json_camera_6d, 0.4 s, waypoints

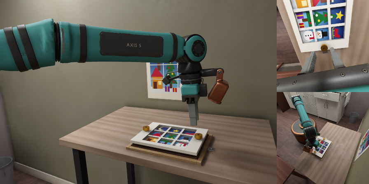R 182 88 642, 13 97 18, 38 -22 90, 39. Camera 326, -6 -98 -20
{"arm": {"position": [0.182, 0.088, 0.642], "rotation": [-0.916, 0.051, 0.397, 0.378, -0.217, 0.900], "gripper": 0.039}}

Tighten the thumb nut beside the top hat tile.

{"arm": {"position": [0.102, 0.050, 0.642], "rotation": [-0.878, 0.463, 0.122, 0.028, -0.204, 0.978], "gripper": 0.039}}
